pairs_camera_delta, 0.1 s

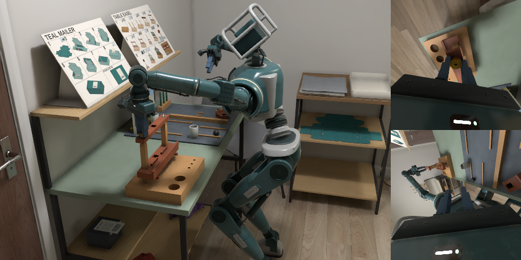R 69 -321 2161, -25 79 -56, 16 60 78, 24. L -189 8 1476, 2 92 40, -66 -29 69, 26. Base. Camera 835, -3 -92 -39

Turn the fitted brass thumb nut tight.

R: position x=+0 y=+0 z=+0 | L: position x=+1 y=+0 z=+0 rotation rx=+0.1 ry=+5.2 rz=+2.2 grip=-25 | base forward=+0 left=+0 turn_left=+0.0
